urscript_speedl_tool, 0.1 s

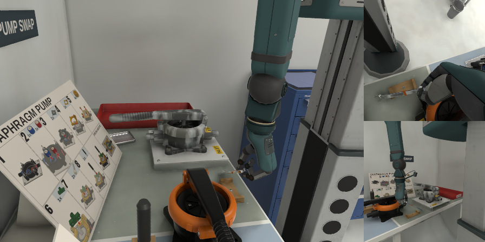R 173 371 564, -40 80 45, 52 60 -60, 0, tips 16 38 122, 16 57 123, 7 43 67. Base. Camera 478, 2 39 92, 100 -4 0

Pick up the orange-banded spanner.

speedl(in_tool([0.016, -0.048, -0.022, 0.00, 0.00, 0.00]), a=5)
rq_move(255)
set_thumb([0.000, 0.000, 0.000])
set_index([0.000, 0.000, 0.000])
set_middle([0.001, 0.000, -0.019])
set_base([0.000, 0.000, 0.00])
